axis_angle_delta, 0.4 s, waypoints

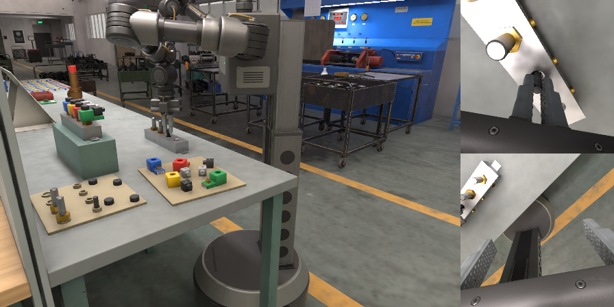R 334 -194 1163, 0 0 -100, 0 -100 0, 110. L 354 54 917, 0 0 -100, -97 23 0, 10. Base. Camera 269 1306 1253, -12 -94 -33, -99 13 0

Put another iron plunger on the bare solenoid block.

right position: 0.0 0.1 0.1
left position: 0.0 0.0 -0.8; rotation: -0.63 0.77 -0.04 0.1; gripper: 0.0
base: 0.0 0.0 0.0
